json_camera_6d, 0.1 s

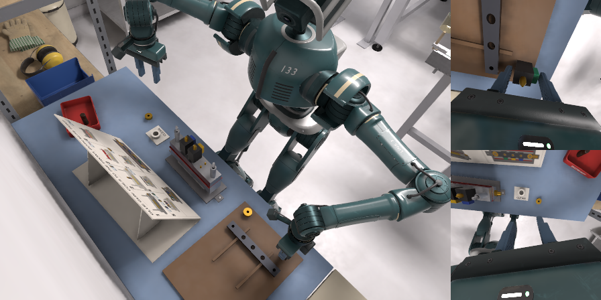R -229 -225 993, -7 56 83, -88 -43 21, 44. L 186 283 952, -5 55 83, 74 -54 40, 55. Base. Camera 984, 6 -55 -83
{"right": {"position": [-0.229, -0.225, 0.993], "rotation": [-0.471, 0.713, -0.520, -0.879, -0.426, 0.212], "gripper": 0.044}, "left": {"position": [0.186, 0.283, 0.952], "rotation": [-0.670, -0.636, 0.383, 0.741, -0.538, 0.402], "gripper": 0.055}, "base": [0.000, 0.000, 0.000]}

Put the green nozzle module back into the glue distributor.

{"right": {"position": [-0.229, -0.225, 0.993], "rotation": [-0.471, 0.713, -0.520, -0.879, -0.426, 0.212], "gripper": 0.044}, "left": {"position": [0.187, 0.285, 0.955], "rotation": [-0.670, -0.636, 0.383, 0.741, -0.537, 0.404], "gripper": 0.039}, "base": [0.000, 0.000, 0.000]}
